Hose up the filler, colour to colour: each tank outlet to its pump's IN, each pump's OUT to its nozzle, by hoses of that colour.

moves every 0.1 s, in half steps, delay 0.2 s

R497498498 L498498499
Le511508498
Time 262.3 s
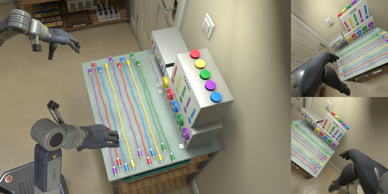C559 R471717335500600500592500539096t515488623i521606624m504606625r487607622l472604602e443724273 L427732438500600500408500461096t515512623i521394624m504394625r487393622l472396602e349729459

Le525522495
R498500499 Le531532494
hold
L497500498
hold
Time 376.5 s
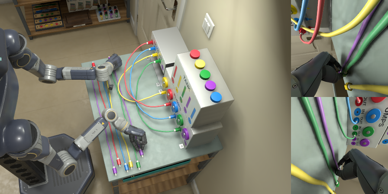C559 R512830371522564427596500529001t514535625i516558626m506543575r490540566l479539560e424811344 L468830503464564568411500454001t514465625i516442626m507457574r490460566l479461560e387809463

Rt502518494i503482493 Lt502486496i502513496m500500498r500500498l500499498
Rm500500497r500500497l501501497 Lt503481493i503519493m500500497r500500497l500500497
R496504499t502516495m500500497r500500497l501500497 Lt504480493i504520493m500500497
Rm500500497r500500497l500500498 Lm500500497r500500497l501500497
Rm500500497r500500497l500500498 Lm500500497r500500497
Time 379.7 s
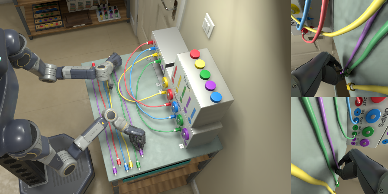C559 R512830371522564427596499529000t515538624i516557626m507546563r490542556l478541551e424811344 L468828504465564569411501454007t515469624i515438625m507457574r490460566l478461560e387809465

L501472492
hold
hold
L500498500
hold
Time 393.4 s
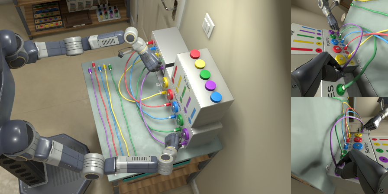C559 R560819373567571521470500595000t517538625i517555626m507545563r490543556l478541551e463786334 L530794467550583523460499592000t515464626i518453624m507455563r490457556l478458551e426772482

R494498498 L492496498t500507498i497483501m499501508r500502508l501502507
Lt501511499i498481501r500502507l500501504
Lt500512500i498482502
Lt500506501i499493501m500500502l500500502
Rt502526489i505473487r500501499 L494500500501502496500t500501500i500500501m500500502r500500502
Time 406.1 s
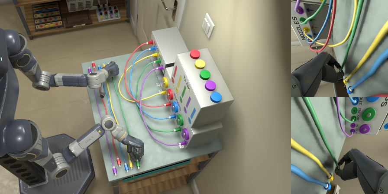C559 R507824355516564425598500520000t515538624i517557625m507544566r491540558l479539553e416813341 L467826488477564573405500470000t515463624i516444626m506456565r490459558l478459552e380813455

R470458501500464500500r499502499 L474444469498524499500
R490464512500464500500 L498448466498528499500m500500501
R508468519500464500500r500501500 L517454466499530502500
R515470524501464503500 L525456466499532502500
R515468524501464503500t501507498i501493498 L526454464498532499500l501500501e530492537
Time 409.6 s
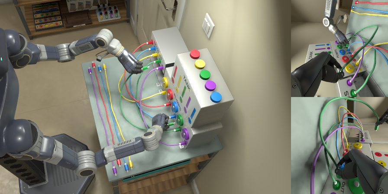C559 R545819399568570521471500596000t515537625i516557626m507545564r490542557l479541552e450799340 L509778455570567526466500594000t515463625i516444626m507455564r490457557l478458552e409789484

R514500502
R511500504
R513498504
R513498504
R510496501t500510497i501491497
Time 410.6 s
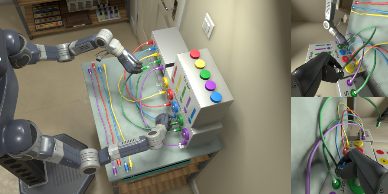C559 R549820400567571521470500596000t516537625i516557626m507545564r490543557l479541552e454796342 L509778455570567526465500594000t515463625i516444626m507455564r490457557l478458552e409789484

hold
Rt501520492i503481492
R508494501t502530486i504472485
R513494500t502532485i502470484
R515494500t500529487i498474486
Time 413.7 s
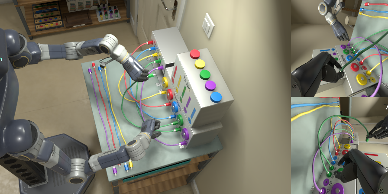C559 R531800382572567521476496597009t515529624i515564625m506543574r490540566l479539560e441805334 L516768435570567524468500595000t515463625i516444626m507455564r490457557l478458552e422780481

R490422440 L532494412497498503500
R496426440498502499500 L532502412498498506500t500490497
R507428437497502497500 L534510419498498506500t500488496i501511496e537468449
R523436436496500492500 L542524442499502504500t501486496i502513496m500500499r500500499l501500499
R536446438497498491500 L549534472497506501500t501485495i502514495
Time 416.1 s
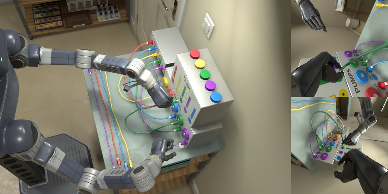C559 R542766347578559519476500597009t515529624i515564625m506543574r490540566l479539560e458787319 L542775407567571520471500596000t515463625i516443626m507455564r490458557l478458552e441766458

L505498504
L509496505
L511496506
L511496506
L513498506
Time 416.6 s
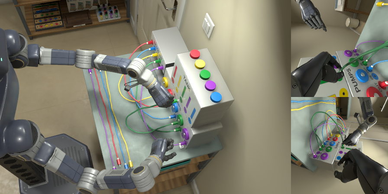C559 R542766347578559519476500597009t515529624i515564625m506543574r490540566l479539560e458787319 L543775408567571520471500596000t515463625i516443626m507455564r490458557l478458552e441765458

L515498507
L510498507t501489497i502510497m500500501
Lt500488496i502512496m499500500
Lt500486496i502513496m500500499
Lt500485495i502515495r500499499l500500499
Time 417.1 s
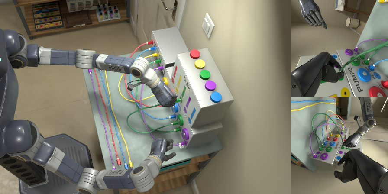C559 R541766347579559519476500597009t515529624i515564625m506543574r490540566l479539560e458787319 L546775408567572520471500596000t516463625i516443626m507455564r490458557l478458552e443763456

Lt501483494i503516494
Lt501482494i503518493
hold
hold
L508502513t500479492i502521491
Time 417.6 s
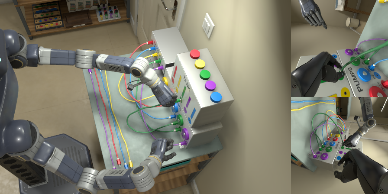C559 R542766347579559519476500597009t515529624i515564625m506543574r490540566l479539560e458787319 L547775408567572520471500596000t517463625i518444626m507455563r490457556l478458551e443763456

L515504519t502469486i504530485
R499500502 L519504519t502468484i505531483
L526502523
L529504526
L531504529
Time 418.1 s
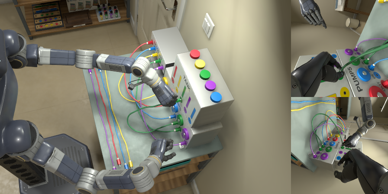C559 R541766347579559519476500597009t515529624i515564625m506543574r490540566l479539560e458787319 L547775409566572519472500596000t516462625i516444626m507455563r490457556l478458551e443762455

L529506528
hold
hold
hold
hold
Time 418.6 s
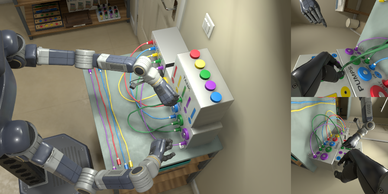C559 R541765346579559519476500597009t515529624i515564625m506543574r490540566l479539560e458787319 L549775409566572519473500596000t518461624i517444626m507455563r490457556l478458551e444760454

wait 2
L526506525
hold
L524506524
R501506504500502500500 L517504520
R494510506500506500500 L508502513t501469485
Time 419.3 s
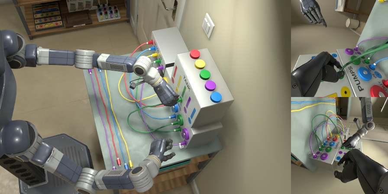C559 R541765346579559519476500597009t515529624i515564625m506543574r490540566l479539560e459787319 L549775409566572519473500596000t518462624i517444626m507455563r490457556l478458551e444760454

R487512506499510502500 L498500506t500476489i503524488m500501502r500501501l500501501
R481510507499510502500 L491498501t498493497i500508496m500502505r500502504l501501503
R472512504502514501500 L490498499t497506500i498495499m500501505r500501506l501502507
R463514503502518501500 Lt497509500i498493499m499500509r500501505
R459516504500520500500 Lt499509500i499492500r500500502
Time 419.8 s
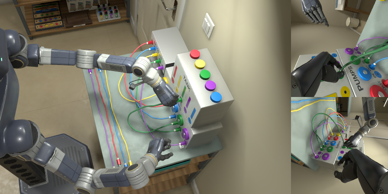C559 R539768348579559513483500599009t515529624i515564625m506543574r490540566l479539560e456790320 L548775409567572520471500596000t517462624i516443626m507457566r490458559l478460553e443762455

R456518505500520500500t500501500i500499500 L494494500i499495500r500500502l500500502
R458522506499522502500t501507498i501494498r500500499 L490486499t500501500i500499500l500500502
R460522506499522502500t500501500i500499500r500500501 L480474498r500500502
R460520508500522500500t501508498i501493498m500500499r500500499l500500499 L459466497499496497500
R458520508502522501500t502517494i503484494m500500497r500500497l500500498 L435462498498492493500r500501501e484520537
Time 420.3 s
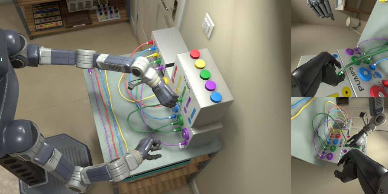C559 R528774347580560498503499600004t515533623i516561624m506543574r490540566l479539559e445800324 L546773409567571520471500596010t515471624i515436625m506456574r490459564l478461559e443762456

R458520506501522503500t500497501i500502501m500500501r500500501l500500501 L414468500497488489500r500501501
R458520506499522502500r500500501l500500501 L403474503496486486500
R460520506499522502500i498509503m500500502 L398482505494484486500r500500501
R460522506499522502500t499496501 L398488511493480483500t500499500i500501500
R460522506500522500500 L402500523493476483500t501494499i501504499
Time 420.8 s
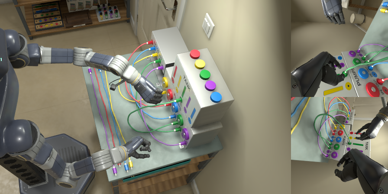C559 R517780348577561481524499597004t516533624i516561625m506543574r490540566l478539560e432808330 L526764408571565525462506592009t515470624i515436625m506456574r490460565l478461559e437770465

R460520506500522500500 L409514536492472485500t500499500i499500500
R461520504499522502500 L420526546492468485500t501492498i501506498m500500499r500500499l500500499
R461522504501522503500 L429536553492468487500t500502501i499498501m501500500r500501500l501500500
R461522504502524501500 L432540556491466489500t501494498i501505499m500500499r500500499l501500500
R461522504500524500500 L431540558492466491500t501485495i502514496m500500497r500500497l500500498
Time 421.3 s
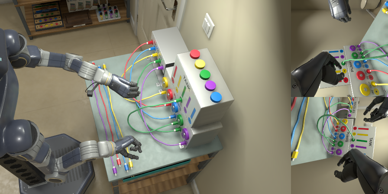C559 R506786349571562466544499590007t515531624i515562625m506543575r490540566l478539560e417813336 L502767418573556538443521579001t516465623i516440624m506456574r490459565l478461559e421789469

R461520504499522502500 L431540558494466494500t499504501i499498501m500500501r500500501l500500501
R461520504499522502500 L431542560495464496500l500500501
R461522502500522500500 L431544560496464501500m500500502
R463522503500522500500 L431542558497464503500t500504501
R463522505499522502500 L433542558500464506500i500499500
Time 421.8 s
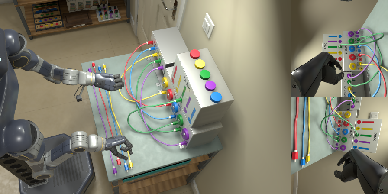C559 R496793350561563452563499578007t515531624i515562625m506543575r490540566l478539560e401814340 L483778434562555556423531556004t515467624i515439625m506456574r491460566l479461560e396807463

R461522502501522503500 L435542559501466511500
R461522502502522501500 L436540557500466515500
R461522502500524500500 L436538555500466515500
R463522503499524502500 L439538554500468515500
R464522501499522502500 L441538553499468516500e450490440
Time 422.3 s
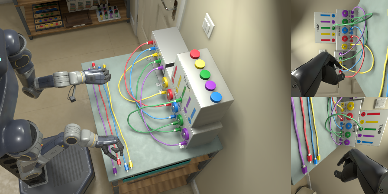C559 R485799350549564441578499563007t515531625i515562625m506543575r490540566l478539560e387812339 L464789451537560571407524527007t515469625i515438625m506456574r490460566l479461560e370814445

R468526500499522502500 L441536555499468516500e462488448
R475530500500520500500 L441536555499468516500e466488456
R483540501500520500500 L441538555500468515500e471486459
R492546499500518500500 L445540554500468515500e475486460
R501546496500516500500 L455550549500470513500e483488467
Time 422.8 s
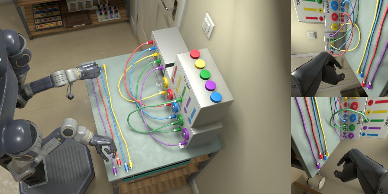C559 R477806350535564432589499546007t515531625i515562625m506543575r490540566l478539560e379810337 L447799466505564576401510498007t515469625i515438625m506456574r490460566l479461560e357811428

R508546496499512502500 L470560541499472508500e491492476
R511542497499510502500 L490566530500476506500e502498488
R509536497500508500500 L503568522499480504500
R507528498501506498500 L508558513499486502500
R504520499500504500500 L506542508499490502500
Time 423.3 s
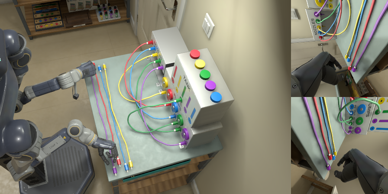C559 R478819350526564428594500534007t515531625i515562625m506543575r490540566l478539560e379809338 L438815477479564574404501472007t515469625i515438625m506456574r490460566l479461560e353809420

R501510498 L503520503
hold
L499500497
hold
hold
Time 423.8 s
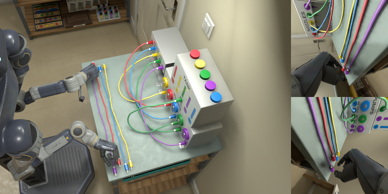C559 R479823349524564427595500531007t515531625i515562625m506543575r490540566l478539560e379809338 L439823479474564572406500466007t515469625i515438625m506456574r490460566l479461560e355809422

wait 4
R500500500 L500500500
R501500498 L501500498
hold
hold
hold
R501508498 L497506503
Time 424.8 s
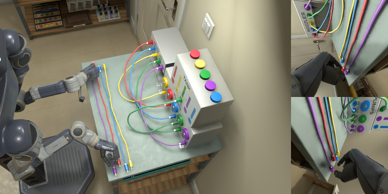C559 R479823349524564427595500532007t515531625i515562625m506543575r490540566l478539560e379810338 L440823479474564572406500466007t515469625i515438625m506456574r490460566l479461560e355809422

R502518494 L496516505
R502522492 L496524507
R503524490 L495526509
R502524494 L496522507
R499518496 L497518503
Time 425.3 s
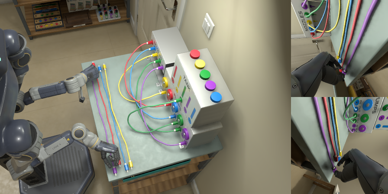C559 R480827348524564427595500532007t515531625i515562625m506543575r490540566l478539560e378809338 L439827480474564572406500466007t515469625i515438625m506456574r490460566l479461560e354809421

R493510496
R489510496t500505500i500497500 L500504500t500494500i500504500
R492508498t500506500i500496500 L500504500i500505500
R496504499t500506500 L500504500t500494500
Rt500501500i500495500 Lt501495498i501504498r500500499
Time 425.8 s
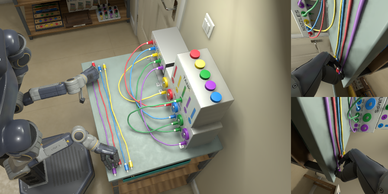C559 R479830347524564427595500532004t515533625i515561625m506543575r490540566l478539560e375808338 L439830481474564572406500466004t515467625i515439626m506456574r490460566l479461560e353808419

R498504499t501504499i501495499 L498504499t501492497i501507497m500500498r500500498l500500498
Rt501510496i502489496m500500497r500500498l501501498 Lm500500497r500500497
Rt502516494i503484493r500500497 L498504499500500500500t501492498i501508498m500500497r500500497l500500497
Rm500500497r500500497l501501497 Lt501492498i501508498m500500497r500500497
Rt501514495i502485494m500500497r500500497 Lt501490497i502509497m500500497r500500497l501500498
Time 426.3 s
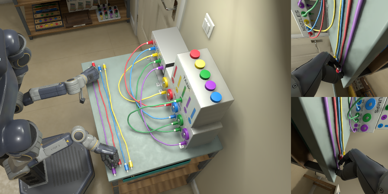C559 R479830347525564427595500532000t515537624i516558625m506543573r490540565l479539558e375808338 L439831481474564572406500466000t515463624i516442625m506456572r491460564l479461558e353808419

Rm500500497r500500497l500500498 Lt501489497i502510497m500500497l501499498
Rm500500497r500500497l500500498 Lt501488496i502511496m500500497r499499498l500499498
R497500497m500500497r500500497l500500498 L498502499t501488496i502512496m500500497r499499498l500500498
R495488496 L496488499t501487495i502514495m500500497r500499498l500500498
R492468498t501514495m500500497r500501497l500501498 L492472498t501486495m500500497r500499498l500499498
R496442499502496501500t501509497i502490497m500500497l500501498e505502506 L494448494500502500500
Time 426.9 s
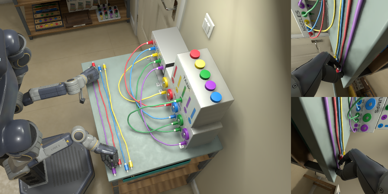C559 R479830347524564427595500532000t515538623i516558625m506544568r490540560l479540554e374808338 L439830481474564572406500466000t515462624i516442625m507456567r490459560l479460554e353808419

R503428499502490501500t500505499i501494499m500500497l500501498 L500434487500506500500i502514495m500499498r500499498l500499498
R523436501500480500500i501494498m500501498r499501499 L524432478498514499500
R544450506500468500500r499502500 L548438469498524499500
R557458506502464501500t500508498i501492498 L562444463498528499500t502485495m500500499r499499499
R559460506502464501500t501509497i502490497r500501500 L567448461497530501500
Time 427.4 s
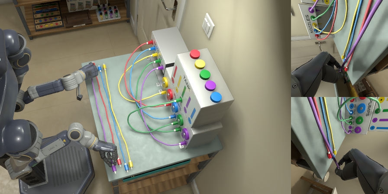C559 R480817347530565430592500540000t515537624i516558625m507544564r490541557l478541552e377809339 L441817478478565573404500472000t515462624i516443625m507455564r490458557l478459551e356810424

R557460506500464500500t501510496i502489496 L569448461497532501500
R555462505502462501500t501513495i502487495r500500499 L569448461498532499500
R555462505502462501500t501514495i502486495m500500499 L567448461498532499500
R555462505502462501500t501516495i502485494 L567448461498532499500e597466579
R557464506502462501500 L565452460498532499500
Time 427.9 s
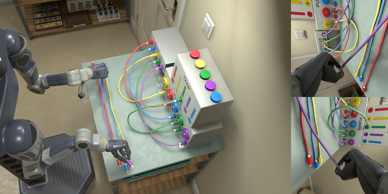C559 R497806349551566445573501568000t516538624i516557625m507545564r490543557l478541552e393813340 L460802468500566575400500500000t515462624i516443625m507455563r490457556l478459551e378813453

R556464507502462501500 L560456463498534499500
R553472511502464501500 L551464466498536499500
R548482515502464501500 L541472469498534499500
R543498522501462503500t501513495i502486495l500501499 L534480471499534497500
R541510528501462503500t501511496i502488496r500501499 L532482472499534497500
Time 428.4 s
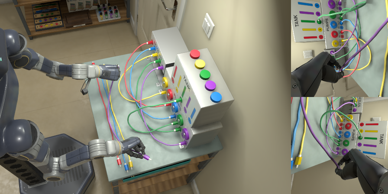C559 R514797352566567466545501589000t515538624i516557625m507545563r490543556l478541551e416813337 L479790457523566571405499532000t515462624i516443625m507455563r489457556l478459551e399804467

R540520534501464503500t501510497i502489497 L531484474498534499500
R539526536501464503500t501508497i502491497 L533484475500536500500
R539530536502464501500t500507498i501492498l501499501 L533484475500536500500
R539530536502464501500t500509497i501491497m500500501r500499501 L532484472500534500500
R541530536499464502500 L532484472498534499500
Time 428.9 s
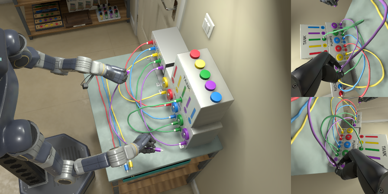C559 R526800361572569491512501599000t515537624i516557626m507545563r490543556l478542550e430809333 L489786449545567559420499561000t515462624i516443625m507455563r489457556l478459551e403801472

R540532538499464502500 L534484473498536499500
R542540541501470503500 L533482475501534498500
R544548541500478500500t501511497i502490497 L531482476501534498500
R542548539500484500500t500509497i501492497 L528484477498532499500
R540542534500490500500t501511497i502490497 L525486481498528499500
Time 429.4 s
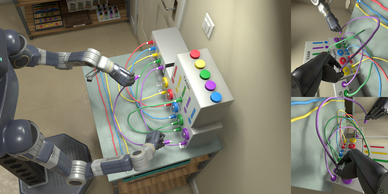C559 R537809371570570513481500598000t515537624i516557626m507545563r490542557l478541551e443803331 L499782441560567543442499581000t515462624i516443625m507455563r489457556l478459551e409795476

R536526524t501512496i502488496r500501499 L520490483500522500500
R529510514t501514495i502486495m500500499 L512492489500514500500
R517502505t501516494i502485494 L504494493
Rt501511497i502490497l500501499 L499496497498502499500
Rt500508498i501492498
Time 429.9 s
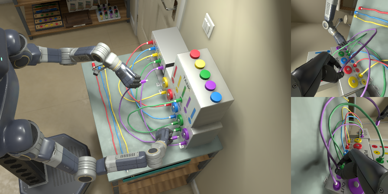C559 R550819380568570521471500596000t515537625i516557626m507545563r490543556l478541551e452797334 L507779435569567526465500594000t515462624i516443625m507455563r489457556l478459551e414789479

Rm500500501l500500501
Rt500509497i501491497r500499501
R497498501t501510497
hold
hold
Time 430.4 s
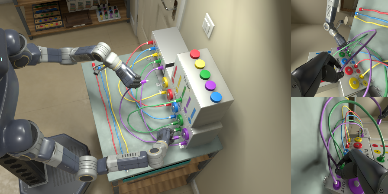C559 R550820380568570520471500596000t515537625i516557626m507545563r490543557l478542552e452797334 L507778435570567525466500594000t515462624i516443625m507455563r489457556l478459551e414789479

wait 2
R503500503
R511500506
R513498506
R513498504
R513498504
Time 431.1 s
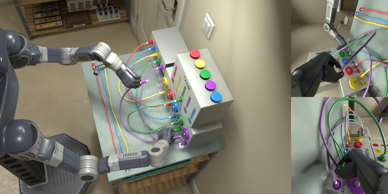C559 R552820381568570520471500596000t515537625i516557626m507545564r490542557l478542552e453796335 L507778435570567525466500594000t515462624i516443625m507455563r489457556l478459551e414789479

R513498504
Rt501511497i502490497m500500501
R506496502501500498500t500512496i502489496m499500500
Rt500514495i502487495m500500499r500501499l500500499
Rt501515495i502485495
